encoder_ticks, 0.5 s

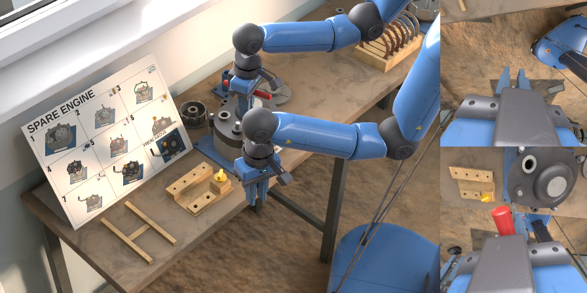R joints -35 32 70 0 -102 48, 526 92 210, 0 0 -100, -23 -97 0, 10. L joints 21 6 104 0 -110 -69, 441 355 187, 0 0 -100, -74 -67 0, 19. Torso joints 830. Base. Camera 245 1430 1402, 18 -70 -70, -97 -25 0
1654,2411,2841,2047,891,2592,10,2288,2118,3227,2047,799,1266,19,830,0,0,2048

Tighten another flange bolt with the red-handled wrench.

1651,2410,2843,2047,891,1849,0,2288,2117,3228,2047,799,1266,19,830,0,0,2048
